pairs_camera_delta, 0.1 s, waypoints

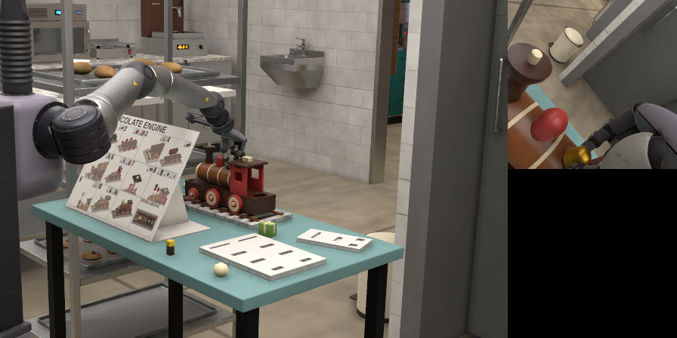R -64 -18 2185, -6 96 26, 70 -14 70, 6, tips 13 26 105, 13 54 106, 6 37 56, -8 35 49. Base. Camera 615, 2 -97 -22

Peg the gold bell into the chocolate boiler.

rotation rx=-0.1 ry=+0.0 rz=+0.1 grip=+5 thumb thumb_x=+0 thumb_y=-4 thumb_z=+0 index index_x=+0 index_y=+4 index_z=+0 middle middle_x=+0 middle_y=+0 middle_z=+0 ring ring_x=+0 ring_y=+0 ring_z=+0 | base forward=+0 left=+0 turn_left=+0.0
